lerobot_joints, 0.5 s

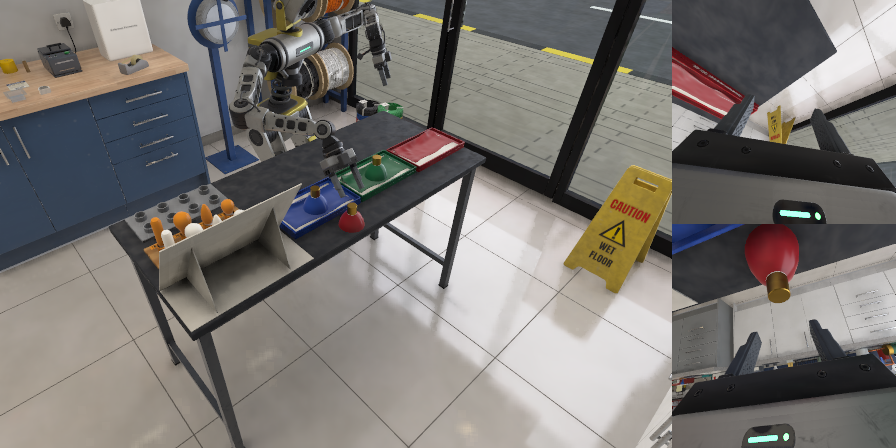R joints 63 62 -65 81 -131 56 46, 607 -457 145, 63 -23 -74, 33 94 0, 68. L joints 114 81 -109 141 76 -85 -102, 343 296 202, 33 10 -94, -31 95 -1, 80. Torso joints 422. Base. Camera 1182 -1470 967, -41 65 -64, 85 53 0
{"right_j1.pos": 62.6, "right_j2.pos": 61.5, "right_j3.pos": -64.8, "right_j4.pos": 81.1, "right_j5.pos": -131.4, "right_j6.pos": 56.2, "right_j7.pos": 45.5, "right_grip.pos": 62, "left_j1.pos": 114.3, "left_j2.pos": 81.4, "left_j3.pos": -109.4, "left_j4.pos": 141.4, "left_j5.pos": 76.3, "left_j6.pos": -85.2, "left_j7.pos": -101.8, "left_grip.pos": 73, "t1.pos": 421.9, "forward.pos": 0.0, "left.pos": 0.0, "turn_left.pos": 0.0}

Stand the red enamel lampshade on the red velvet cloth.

{"right_j1.pos": 60.1, "right_j2.pos": 59.2, "right_j3.pos": -65.5, "right_j4.pos": 77.4, "right_j5.pos": -133.5, "right_j6.pos": 52.5, "right_j7.pos": 46.4, "right_grip.pos": 62, "left_j1.pos": 114.3, "left_j2.pos": 81.5, "left_j3.pos": -109.5, "left_j4.pos": 141.4, "left_j5.pos": 76.3, "left_j6.pos": -85.2, "left_j7.pos": -101.8, "left_grip.pos": 73, "t1.pos": 421.9, "forward.pos": 0.0, "left.pos": 0.0, "turn_left.pos": 0.0}
